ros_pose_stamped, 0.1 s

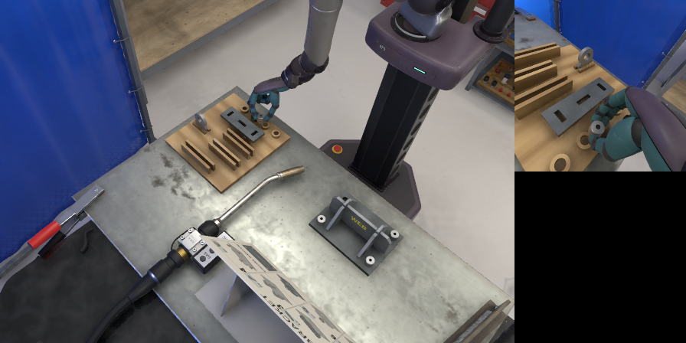R 418 -219 50, 35 16 -92, 40 -92 0, 17, tips 14 32 124, 24 63 126, 6 65 125, -10 40 63, -21 39 57. Base. Camera 1091 375 1072, -42 -37 -83, -70 71 3
pose: {position: {x: 0.4179, y: -0.2192, z: 0.0503}, orientation: {x: -0.960, y: -0.201, z: -0.192, w: 0.041}}
gripper: {position: 0.0171}
thumb: {thumb_x: 0.0144, thumb_y: 0.0315, thumb_z: 0.1236}
index: {index_x: 0.0238, index_y: 0.0625, index_z: 0.1257}
middle: {middle_x: 0.0064, middle_y: 0.0647, middle_z: 0.1251}
ring: {ring_x: -0.0097, ring_y: 0.0402, ring_z: 0.0630}
little: {little_x: -0.0209, little_y: 0.0389, little_z: 0.0567}
base: {forward: 0.0000, left: 0.0000, turn_left: 0.000}

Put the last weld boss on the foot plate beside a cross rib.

pose: {position: {x: 0.4173, y: -0.2184, z: 0.0501}, orientation: {x: -0.960, y: -0.200, z: -0.191, w: 0.042}}
gripper: {position: 0.0024}
thumb: {thumb_x: 0.0162, thumb_y: 0.0399, thumb_z: 0.1215}
index: {index_x: 0.0226, index_y: 0.0549, index_z: 0.1236}
middle: {middle_x: 0.0059, middle_y: 0.0591, middle_z: 0.1230}
ring: {ring_x: -0.0097, ring_y: 0.0402, ring_z: 0.0600}
little: {little_x: -0.0199, little_y: 0.0393, little_z: 0.0552}
